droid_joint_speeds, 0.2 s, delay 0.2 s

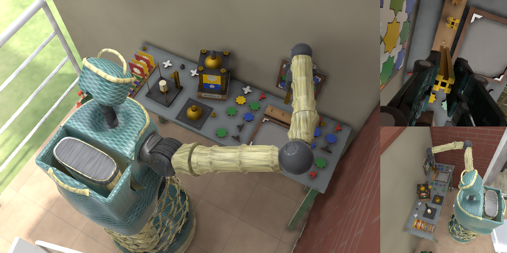R joints 159 62 23 103 -65 -84 -68, 647 -523 264, 0 1 -100, -100 -1 0, 19. Torso joints 617. Base. Camera -401 -694 1678, 40 29 -87, 49 -87 -6

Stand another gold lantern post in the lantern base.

[0.02, -0.10, 0.34, -0.17, 0.14, -0.35, 0.04, 0.92, 0.001, 0.000, 0.000, 0.00]
